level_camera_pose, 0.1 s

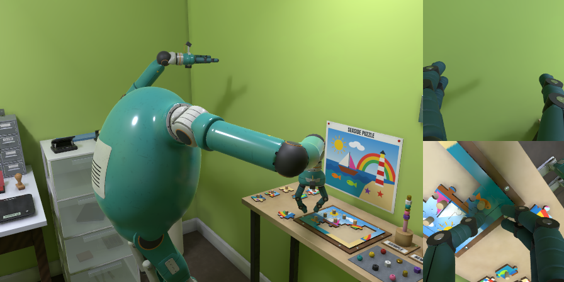R 333 596 1146, 0 100 0, -98 0 19, 21, tips 0 -20 146, 12 18 146, -12 18 147. L -2 117 1793, 96 7 25, 26 -2 -97, 126, tips 0 75 145, 12 -74 147, -12 -74 147. Base. Camera 650, -1 28 96, 100 3 0
R583649537500600500402500519021t500500500i500500500m500500500 L499529698596507525526498403126t500500500i500500500m500500500 B500500500

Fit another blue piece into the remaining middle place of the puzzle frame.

R575649541500600500402500520021
